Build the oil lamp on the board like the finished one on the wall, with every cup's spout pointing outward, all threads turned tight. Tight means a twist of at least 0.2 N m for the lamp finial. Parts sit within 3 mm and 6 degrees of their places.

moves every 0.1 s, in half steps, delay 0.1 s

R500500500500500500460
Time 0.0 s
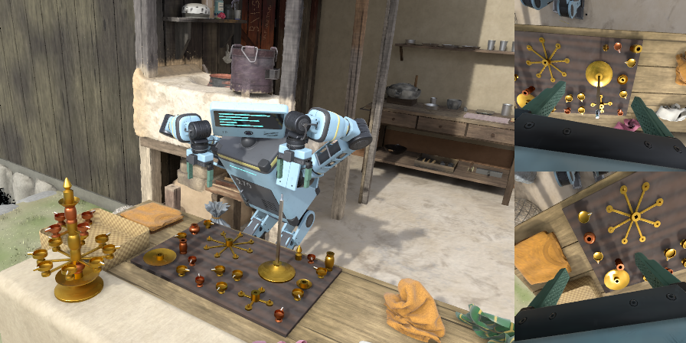C520 R448660645500600500573500432110e410620710 L537637598500600499574500432110e600601640

R498504498500500500460 L498500498498500502500
R496512499500502500460 L496502497496502502500
R489532493500504500460 L491504489491506509500
R480558488500508500500 L484506482484510516500
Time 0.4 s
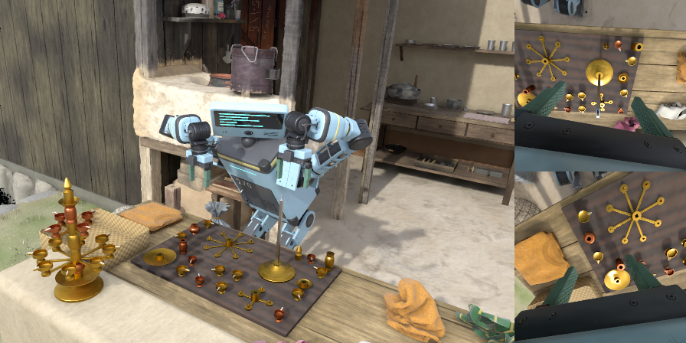C520 R447662645500600500573500431073e409621710 L537637598498600497573500431110e600602640

R474578485500510500500 L479506476478514521500
R470586484500512500500e481538494 L475508475477516525500
R470590482500514500500e483540494 L473506473477516527500
R470592482500512500500e483544494 L475506475477514527500
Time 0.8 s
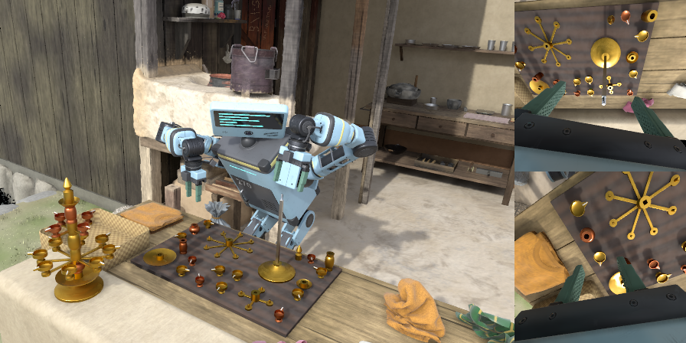C520 R441679641500600500567500426054e405628709 L532638593480596483565500424110e606608638

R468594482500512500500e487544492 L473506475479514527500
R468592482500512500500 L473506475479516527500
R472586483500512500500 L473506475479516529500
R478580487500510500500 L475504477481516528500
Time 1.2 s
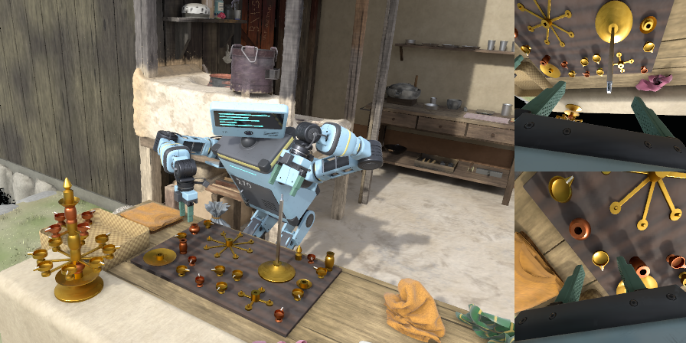C520 R434700637500600500560500420054e402638707 L526640587458586471556500417110e613620634

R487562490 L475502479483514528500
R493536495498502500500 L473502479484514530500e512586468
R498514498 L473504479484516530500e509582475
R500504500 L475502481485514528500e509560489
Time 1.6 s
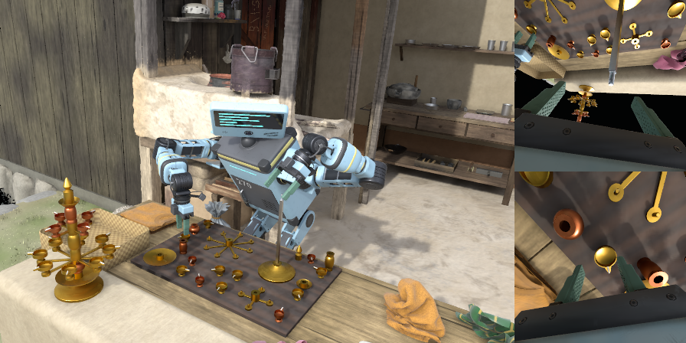C520 R431711636500600500556500417054e401646706 L520640582436570467546500411110e617638627

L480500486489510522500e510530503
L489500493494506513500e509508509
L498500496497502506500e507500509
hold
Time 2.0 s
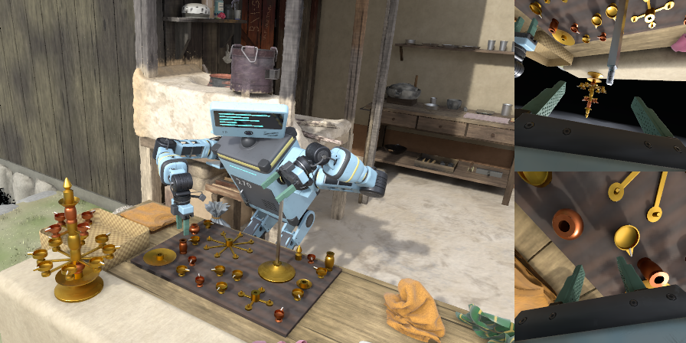C520 R431711636500600500556500417054e401647706 L517641580425558468539500408110e619646626

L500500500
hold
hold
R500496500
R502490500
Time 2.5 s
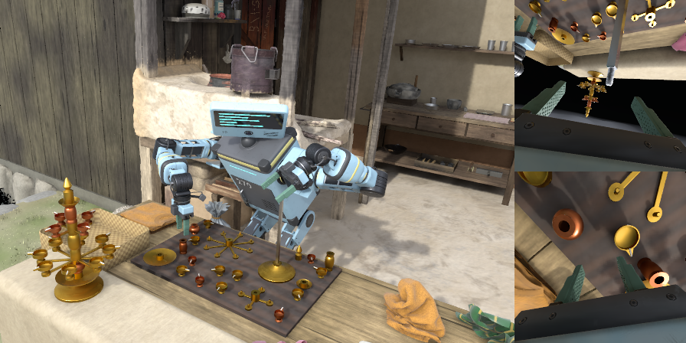C520 R431711636500600500556500417054e401647706 L517641579425557467540500408110e619646627

R517484492500496500500
R538482483502490500500
R554492477502486502500e538492467
R557508475500486502500e542498465
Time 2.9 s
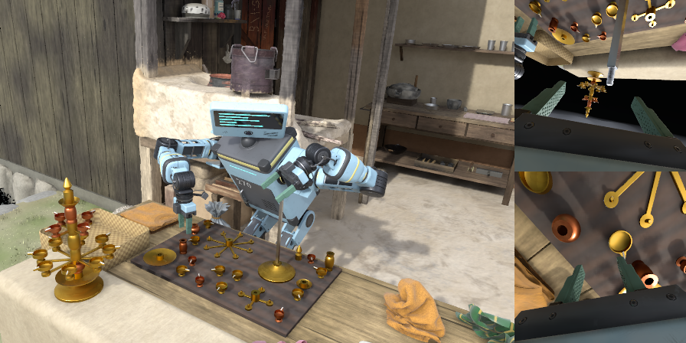C520 R435708634500600500559500420054e404646703 L516641580425557467540500408110e619646627

R544516480500490500500
R521518491500494500500
R506512497
hold
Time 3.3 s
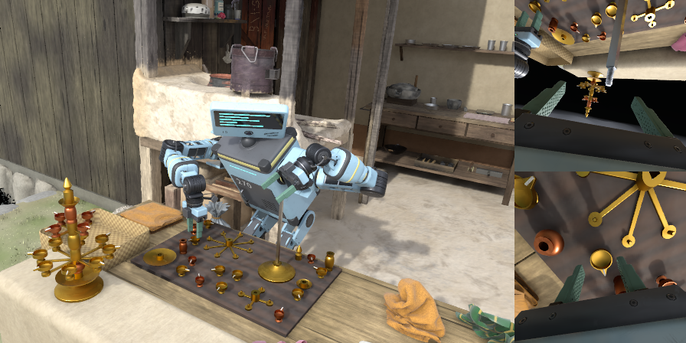C520 R444711630499600501566501425054e410646697 L517641579425557467540500408110e619646627

hold
hold
R500506500
R500514500500500498500
R500526500
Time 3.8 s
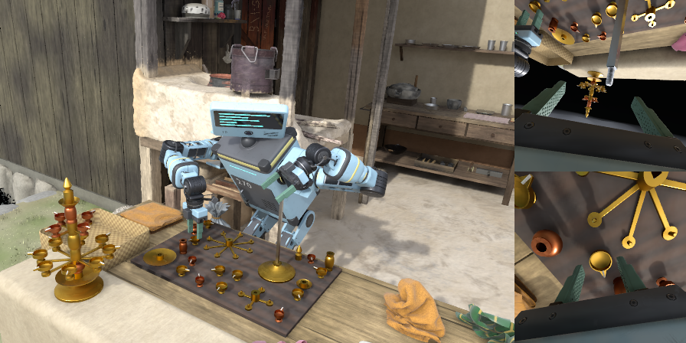C520 R445712630499600501566501425054e411647697 L517641579425557467540500408110e619646627

R500534500
R500526500498500500500
R500514500
hold
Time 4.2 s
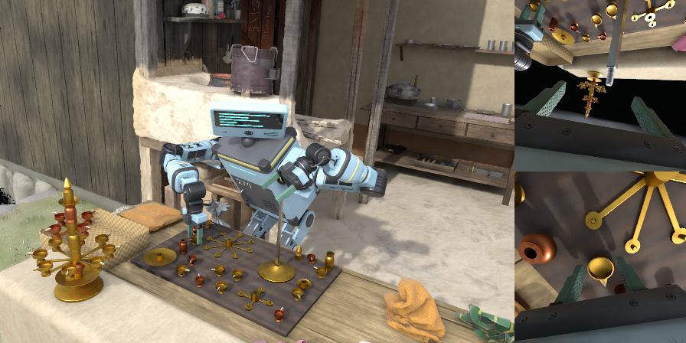C520 R445718630500600500566500425054e410651697 L517641579425557467540500408110e619646627

hold
R500500498500500500460
R500500500500500500460
R500500500500500500460
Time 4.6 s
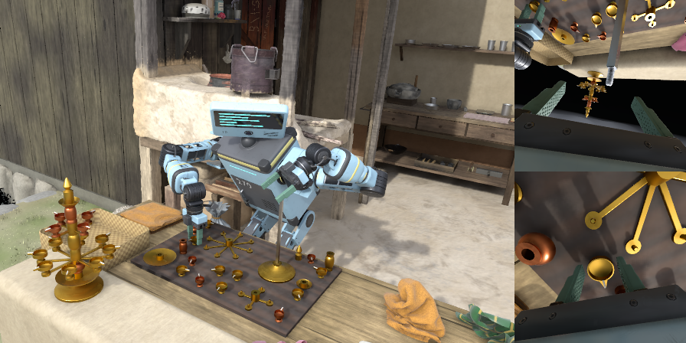C520 R445718629500600500566500425046e410651697 L517641579425557467540500408110e619646627

R500500500500500500490
R500498500500500500490
R502494500500500500490
R502486500500504500500
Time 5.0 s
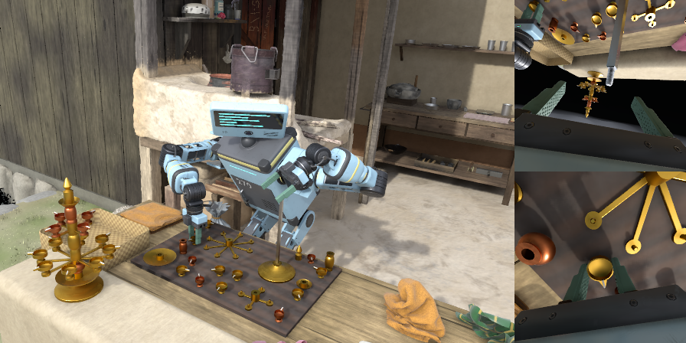C520 R445718630500600500566500425037e410651697 L517641579425557467540500408110e619646627

R504480503500512500500
R507476507500518500500
R509480509500526500500e500482502
R511486509500534500500e502480502
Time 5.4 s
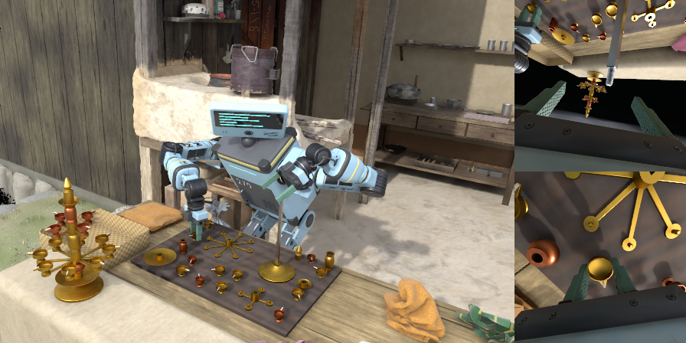C520 R446714630500600500558500418037e410649697 L517641579425557467540500408110e619646627

R513490510500536500500
R513490510500536500500
R513492510500536500500
R513492510500536500500
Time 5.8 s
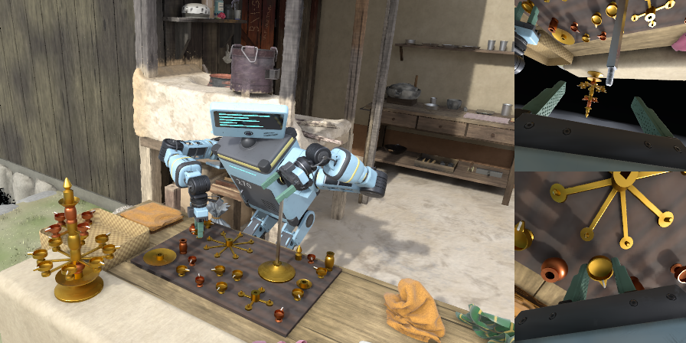C520 R449712633499600500533500406037e410645698 L517641579425557467540500408110e619646627

R515494510500536500500
R515496510500536500500
R515498510500536500500e504484501
R514498512500536498500
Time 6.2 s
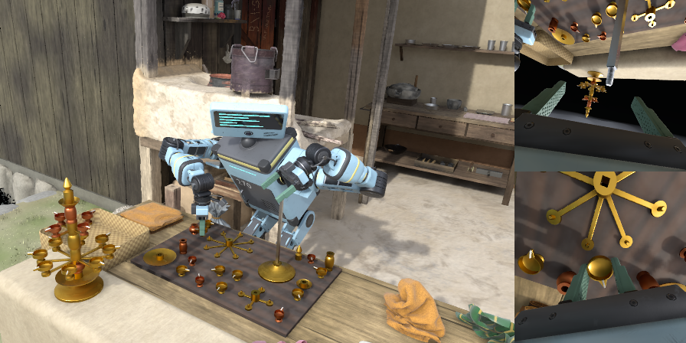C520 R452711635499600500506500400037e410644698 L517641579425557467540500408110e619646627

R514498512500536500500
R516502512500536500500 L500500500
R515500510500536500500
R515500510500534500500
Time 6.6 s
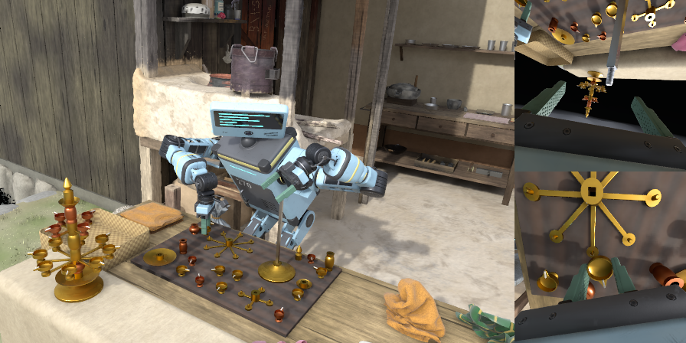C520 R455711637500600499478499402037e411641698 L517641579425557467540500408110e619646627

R513504510500530500500
R511508509500526500500
R507508505500518500500
R502508502500508500500
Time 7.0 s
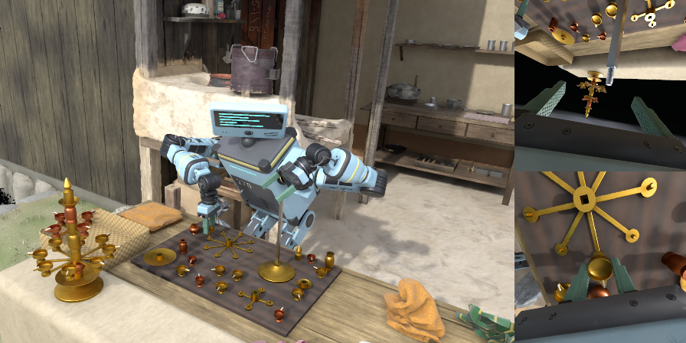C520 R458712639499600499457499410037e411640698 L517641579425557467540500408110e619646627

Re502496500
hold
hold
hold
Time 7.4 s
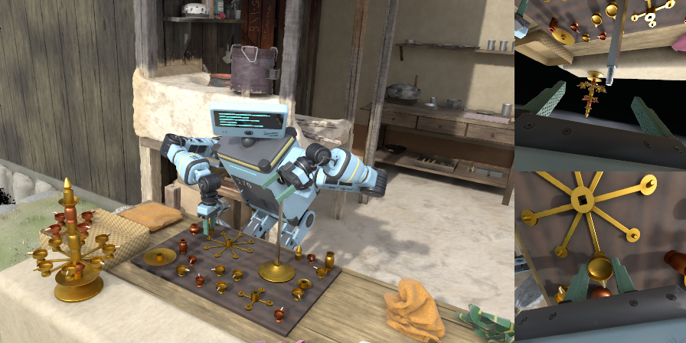C520 R458713639499600499455499410037e412640698 L517641579425557467540500408110e619646627

R500502502
R502506502
R502510502502500500500
R500510500
R500508500
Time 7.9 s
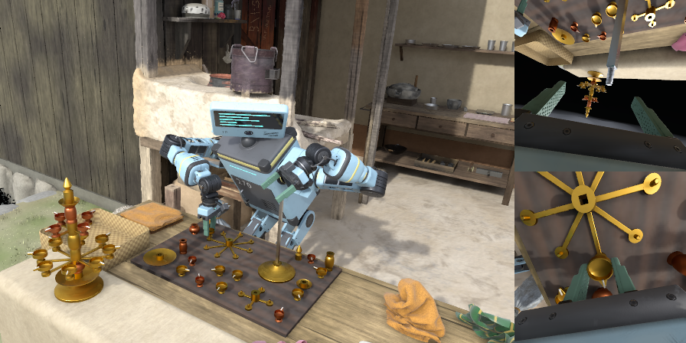C520 R459714640500600500455500410037e412641698 L517641579425557467540500408110e619646627

R500508500
R500510500
R500510500
R500508500
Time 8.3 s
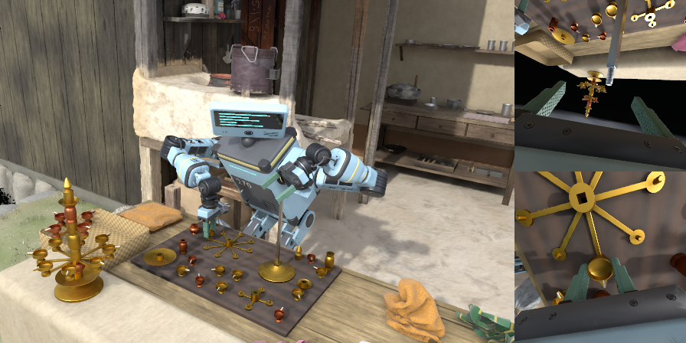C520 R459716640500600500456500410037e412642697 L517641579425557467540500408110e619646627

hold
hold
hold
R500500500500500500513
hold
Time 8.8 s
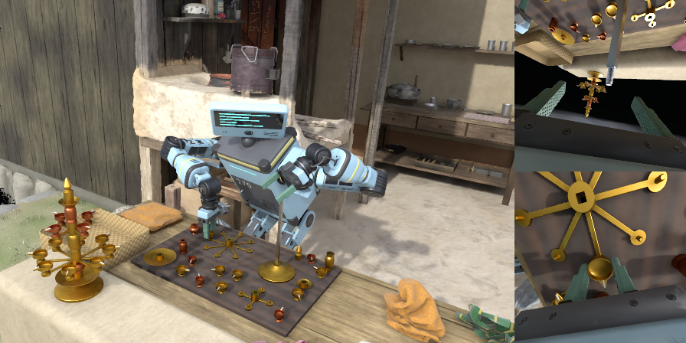C520 R459717640500600500456500410037e412642697 L517641579425557467540500408110e619646627

hold
hold
R500496500
R500488500
R494472503500496500500
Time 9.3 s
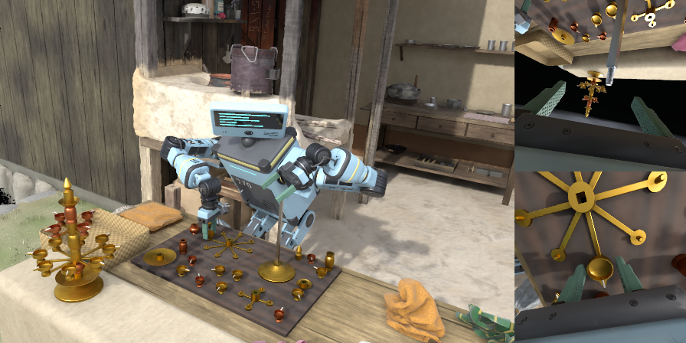C520 R459717640500600500456500410050e412642697 L517641579425557467540500408110e619646627

R483452506500490500500
R469438512500482500500
R454436518500474500500e468468538
R449446528500468498504e463470545
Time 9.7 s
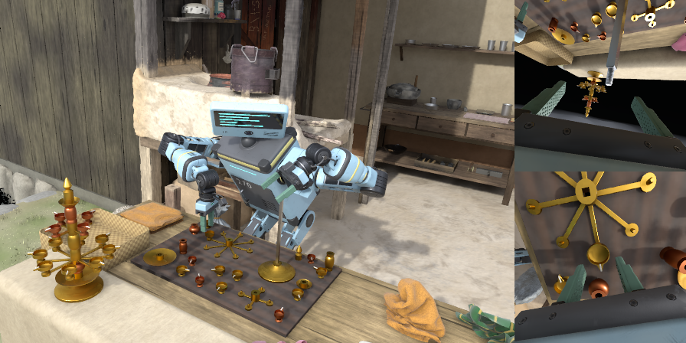C520 R455707641500600500462500407050e409638701 L517641579425557467540500408110e619646627

R451460540500466500500
R464476555500466500500
R486496566500466500500
R508514567500466500500
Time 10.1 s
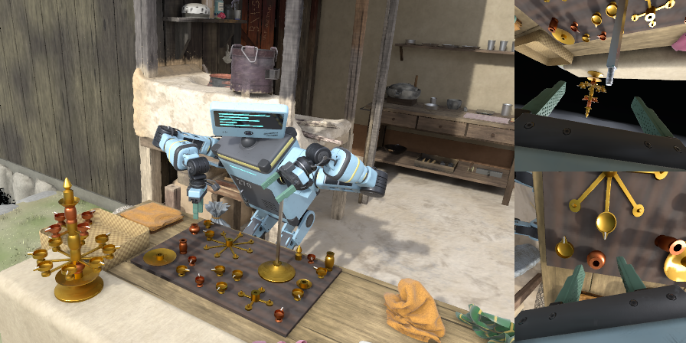C520 R445698650500600500487500401054e400633712 L517641579425557467540500408110e619646627

R530532561502466500500
R540544547502468500500
R539552538500474500500e504514487
R527544525500484500500e503512490
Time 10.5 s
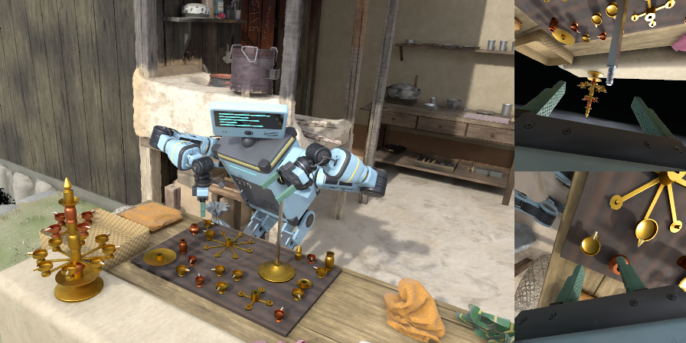C520 R450704663500600500513500401054e396636716 L517641579425557467540500408110e619646627

R514528512502492500500
R504516503
hold
hold
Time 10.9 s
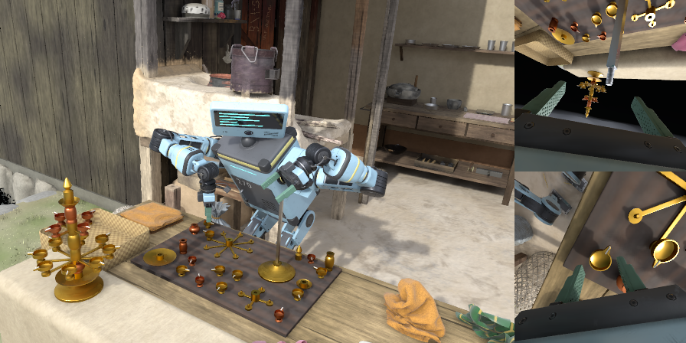C520 R454711667500600500521500402054e396639714 L517641579425557467540500408110e619646627

hold
R500506500498498500500
R500516500
R500528500500496500500
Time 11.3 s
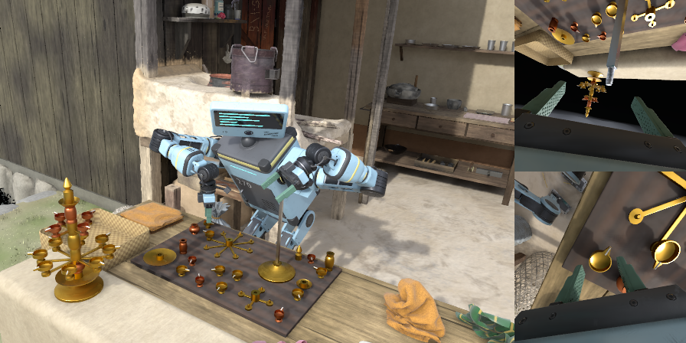C520 R454712667500600500522500402054e396639714 L517641579425557467540500408110e619646627

R500534500
R500526500
R500512500
R500504500
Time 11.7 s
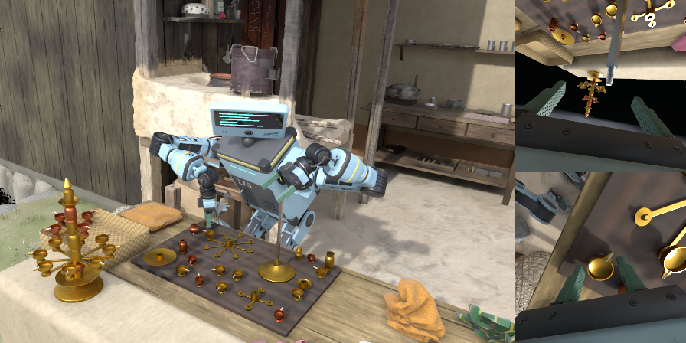C520 R454718667500600500523500403054e396643713 L517641579425557467540500408110e619646627

hold
R500500500500500500460
R500500500500500500460
R500500500500500500460
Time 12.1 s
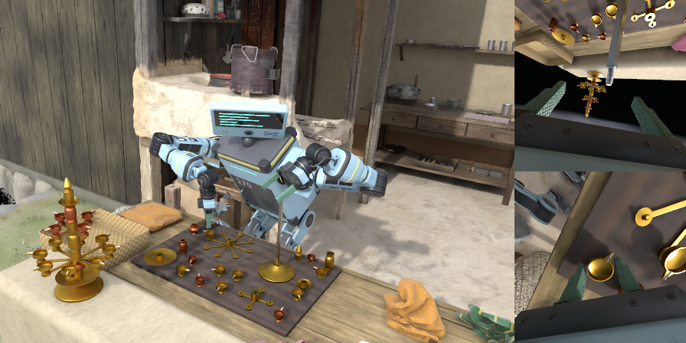C520 R454718667500600500523500403039e396643712 L517641579425557467540500408110e619646627

R500500500500500500490
R500498500500500500490
R500492500500498500490
R500486498500496500500
R504482498500488500500
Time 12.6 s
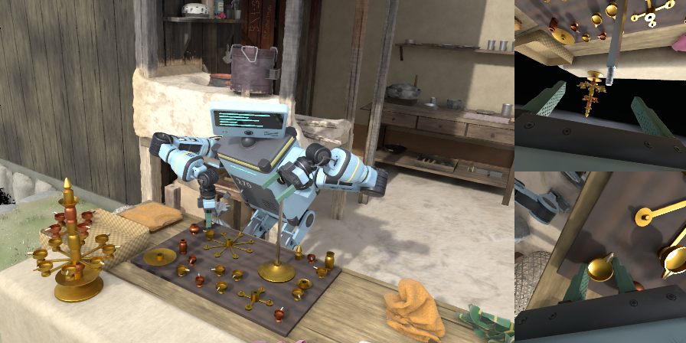C520 R454718667500600500524500403038e396643713 L517641579425557467540500408110e619646627

R507478495500476500500
R509484493500468500500
R509492493500464500500e507494493
R509496493500464500500
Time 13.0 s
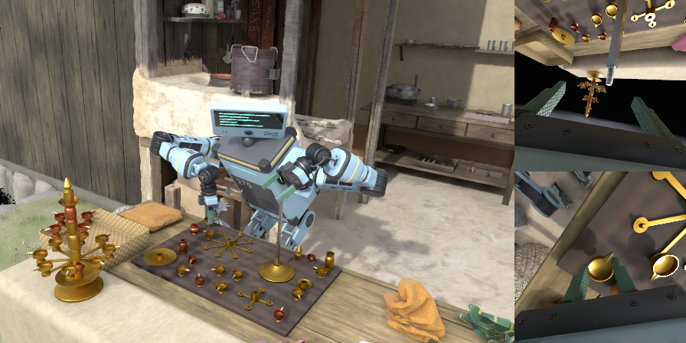C520 R455714666500600500539500408038e397641712 L517641579425557467540500408110e619646627

R509494493500464500500
R509496493500462500500
R509496493500462500500
R509496493500462500500
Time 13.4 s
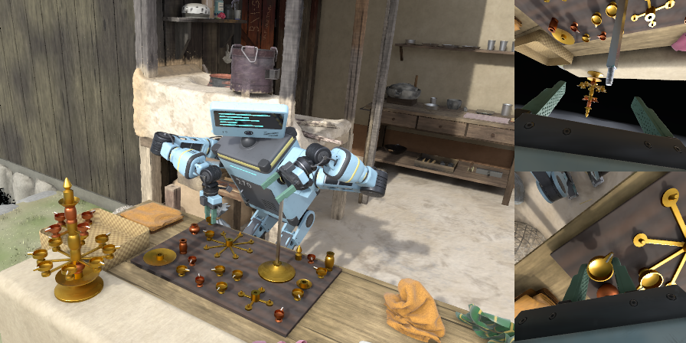C520 R457713664500600500564500423038e398641710 L517641579425557467540500408110e619646627

R509496493500462500500
R509496491500464500500
R511494491500464500500e509498491
R511494493500462500500e509498491
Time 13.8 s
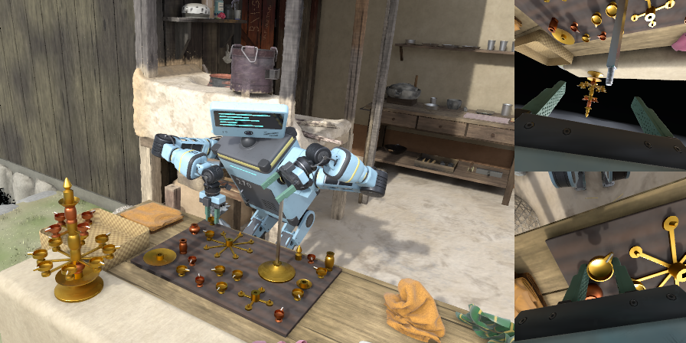C520 R459712662500600500583500444038e400643708 L517641579425557467540500408110e619646627

R509494493500462500500e505502493
R509496493500464500500e505502493
R509498493500464500500e505502493
R511498493500462500500e507504491
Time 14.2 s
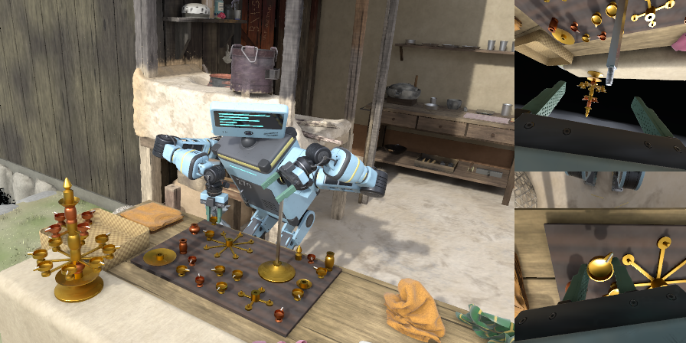C520 R462711661500600500595500470038e402643706 L517641579425557467540500408110e619646627

R511498491500462500500e507506491
R509498491500464500500e509502491
R509500493500464500500
R511500493500462500500
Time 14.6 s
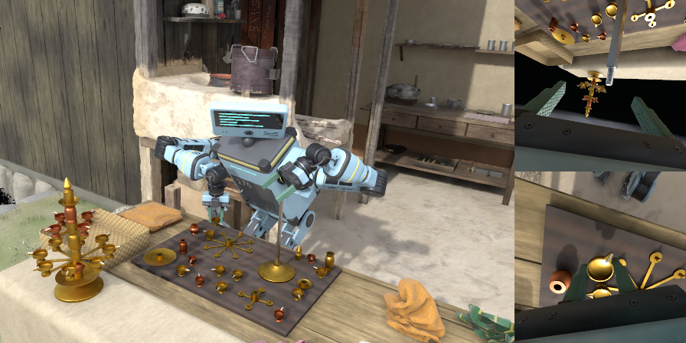C520 R464711659500600500600500498038e403644704 L517641579425557467540500408110e619646627

R511500493500462500500
R509500491500462500500
R509500491500462500500
R511500493500464500500
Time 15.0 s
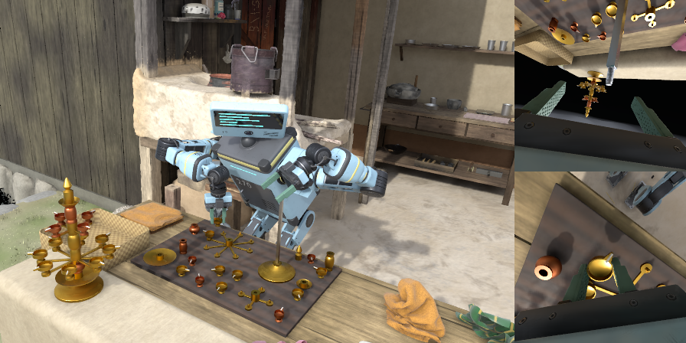C520 R466711657500600500596500528038e405645702 L517641579425557467540500408110e619646627

R511500493500464500500
R509500491500462500500e507502493
R509500491500462500500e509496493
R511500493500462500500
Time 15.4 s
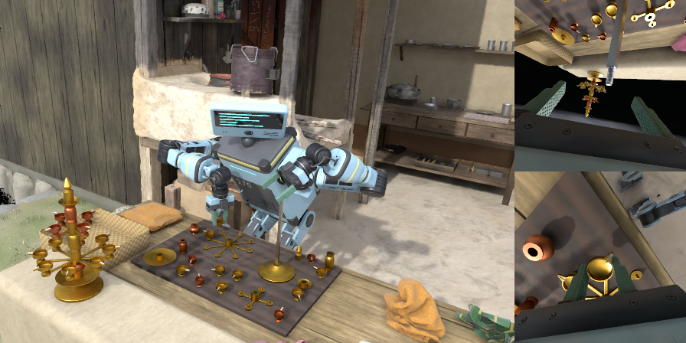C520 R468711655500600500584500554038e407647700 L517641579425557467540500408110e619646627

R511500493500464500500
R509498491500464500500
R509500491500464500500
R509504493500466500500
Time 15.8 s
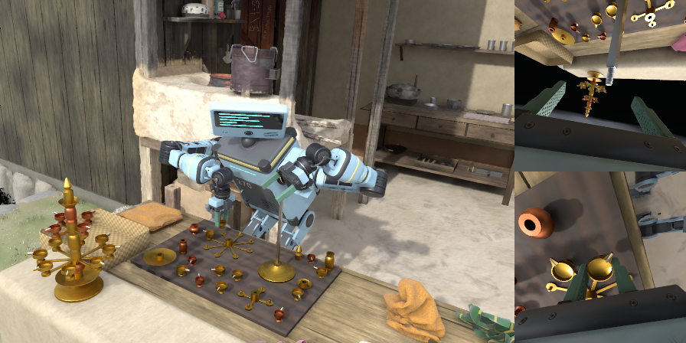C520 R470711653500600501566500575038e409647698 L517641579425557467540500408110e619646627

R507506493500470500500
R505508495500480500500
R504508500500490500500
hold
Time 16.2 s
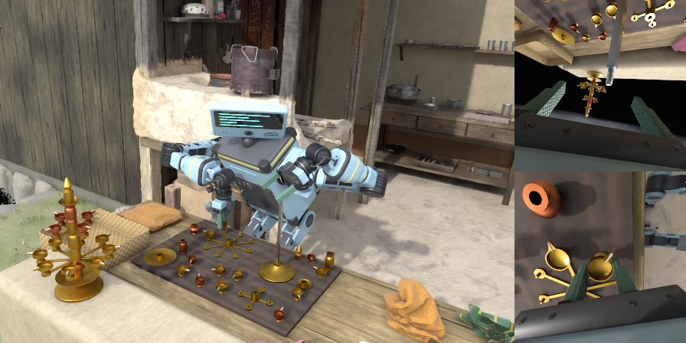C520 R472712652499600501548500588038e411649696 L517641579425557467540500408110e619646627

R500502500
hold
hold
hold
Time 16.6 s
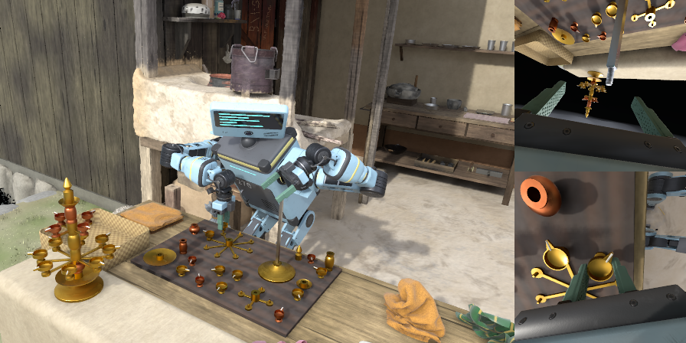C520 R472713652499600501546500589038e411650696 L517641579425557467540500408110e619646627

R500504500498502498500
R502508500
R502510500500502500500
R502510498
R500510500
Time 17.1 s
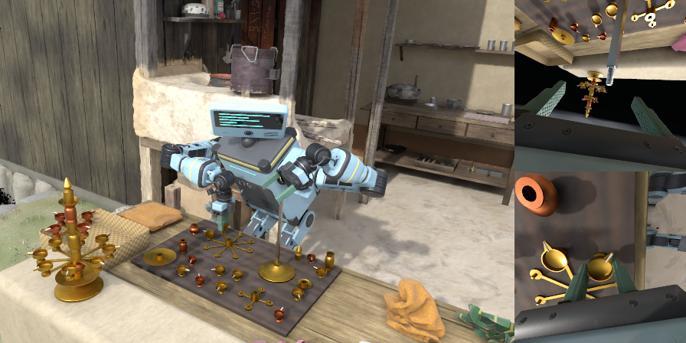C520 R472714652500600500547500588038e411651696 L517641579425557467540500408110e619646627

R500510500
R500510500
R500510500
hold
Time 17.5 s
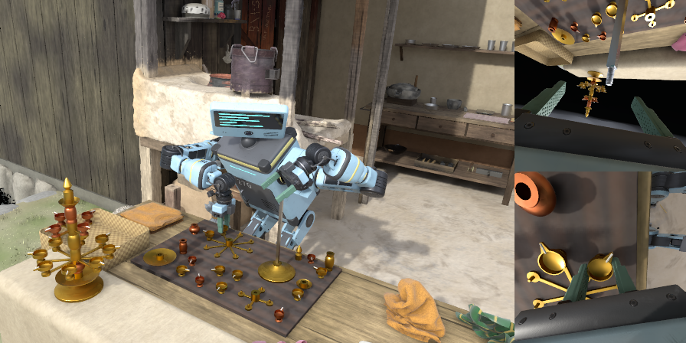C520 R472716651500600500548500588038e411652696 L517641579425557467540500408110e619646627

hold
R500500500500500500512
hold
hold
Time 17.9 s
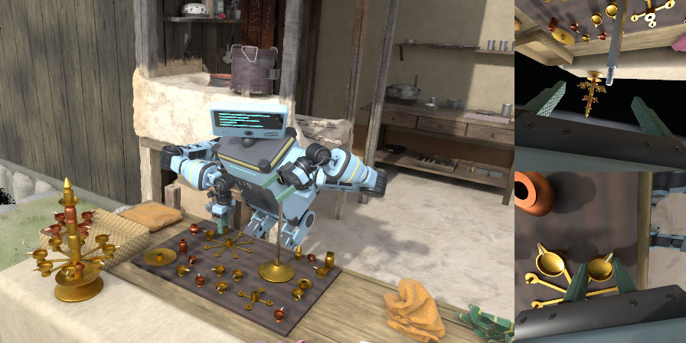C520 R472717651500600500548500588042e411652696 L517641579425557467540500408110e619646627

hold
hold
R500494500e500486502
R500484500e500484502
R500464500e499478504
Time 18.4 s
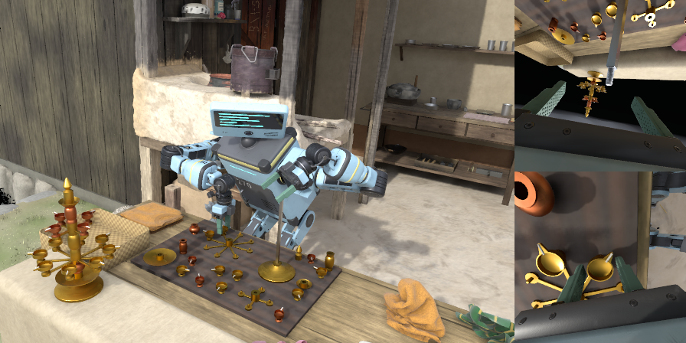C520 R472717651500600500548500588050e411651696 L517641579425557467540500408110e619646627

R500446500
R500434500
R500438500
R500458500
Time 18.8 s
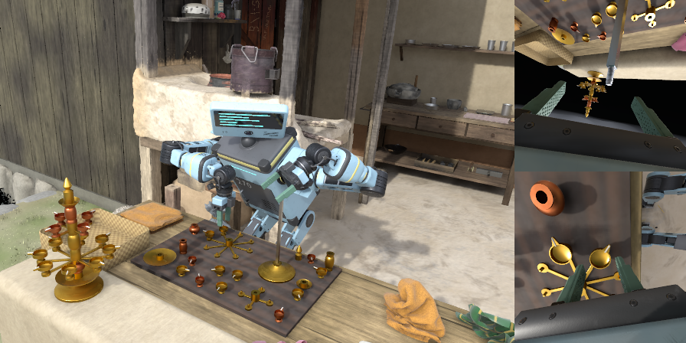C520 R472706651500600500548500588050e411646697 L517641579425557467540500408110e619646627

R500478500
hold
hold
hold
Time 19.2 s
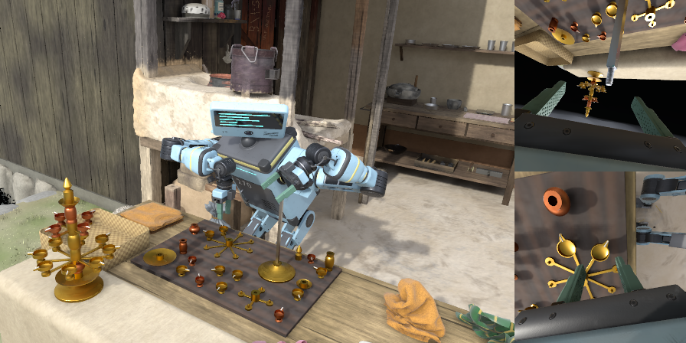C520 R472700651500600500548500588050e411643697 L517641579425557467540500408110e619646627

R500498500 L500498500
R500488500e498506500 L500488502e500492498
R500476500e498508498 L500476502e500480500
R500468500498500500500e500502500 L500466500e500474498
R500460500e502494500 L500458500e495476491
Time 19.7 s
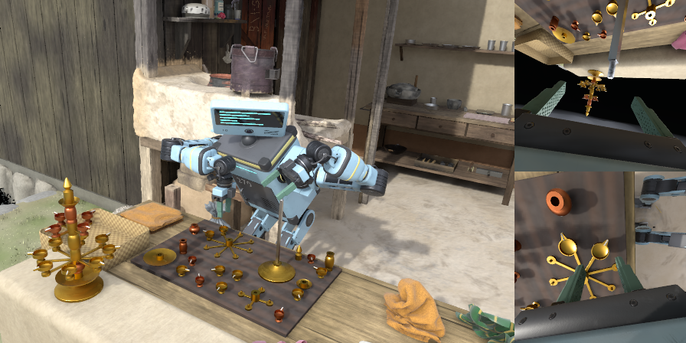C520 R472697651500600500548500588050e411644697 L517638580425557467540500408110e619644627

R500456500e504486501 L500456500e495478489
R500460500e504484501 L500460500500502500500e495478489
R500458498e506476501 L500458500e495474491
R500458500e506474501 L500458500e495476491
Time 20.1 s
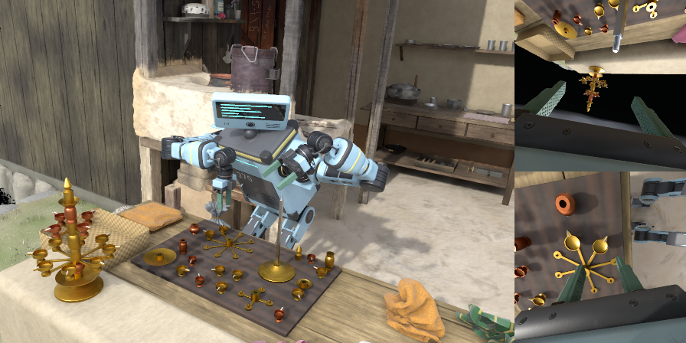C520 R472687651500600499548501588050e412641698 L517628580424557468539500408110e617638624

R500462500e504476501 L500462500e495478491
R500464500e504476501 L500464500e495480491
R500466500e504474503 L500464500e493482489
R500462500e504470503 L500460500e490482487
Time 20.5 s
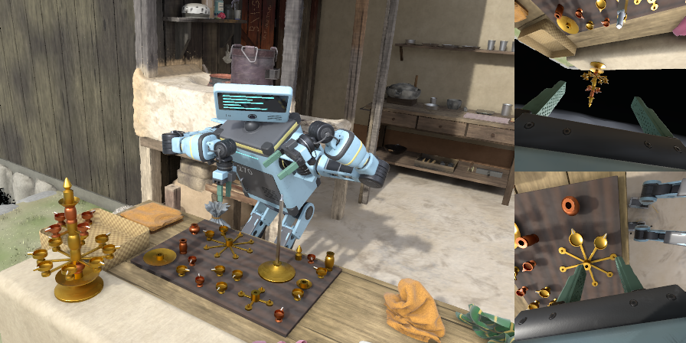C520 R472678651500600499548501588050e413635698 L517620580424557468539500408110e616633622

R500454500e506466503 L500454500e474500471
R500454500e507464505 L500454500498500500500e475498473
R500454500498500502500e507464505 L498452500e477486481
R500456500e507464505 L500458500e489472493
